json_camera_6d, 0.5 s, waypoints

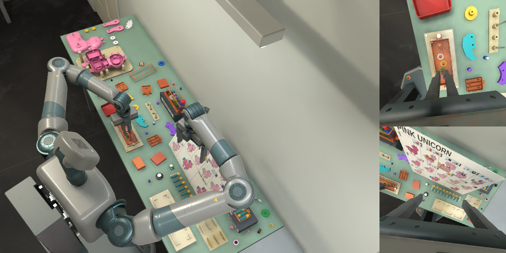R 5 101 1537, -4 58 81, 70 60 -39, 128. L -331 31 1881, -4 58 81, 88 -37 31, 15. Base. Camera 2421, 4 -58 -81
{"right": {"position": [0.005, 0.101, 1.537], "rotation": [0.717, -0.549, 0.429, 0.696, 0.600, -0.395], "gripper": 0.128}, "left": {"position": [-0.331, 0.031, 1.881], "rotation": [-0.481, -0.725, 0.493, 0.876, -0.369, 0.311], "gripper": 0.015}, "base": [0.000, 0.000, 0.000]}

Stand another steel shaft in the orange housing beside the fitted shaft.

{"right": {"position": [0.005, 0.101, 1.536], "rotation": [0.717, -0.550, 0.428, 0.695, 0.601, -0.394], "gripper": 0.128}, "left": {"position": [-0.298, -0.041, 1.878], "rotation": [-0.480, -0.726, 0.492, 0.876, -0.370, 0.310], "gripper": 0.015}, "base": [0.000, 0.000, 0.000]}
